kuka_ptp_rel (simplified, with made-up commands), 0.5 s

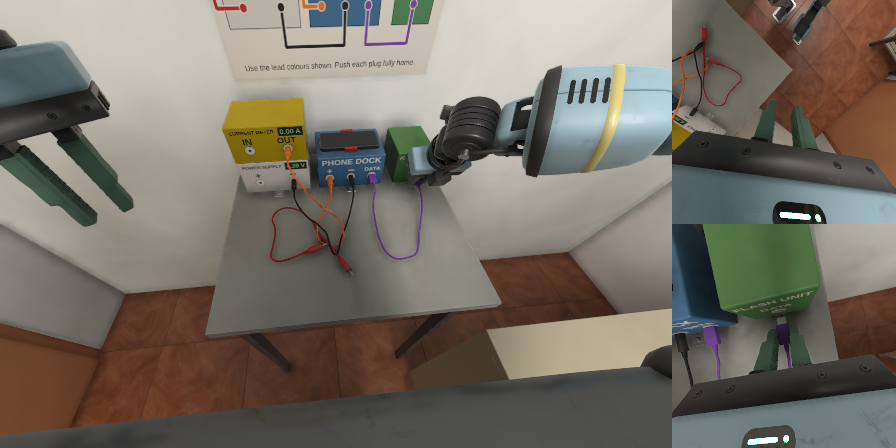R joints 141 41 -122 100 -107 54 -114, 631 -240 43, 48 1 -88, 1 -100 0, 17. L joints 141 50 -77 114 123 -107 -76, 393 209 252, -14 -9 -99, -51 86 0, 22. Torso joints 331. Base. Head -5 52. Camera 213 -7 425, 61 -5 -79, -9 -100 0

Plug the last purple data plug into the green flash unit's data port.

R: PTP_REL {A1 -0.61, A2 -0.84, A3 0.44, A4 -2.26, A5 1.12, A6 -0.59, A7 -2.11}
R: GRIP(0.0)
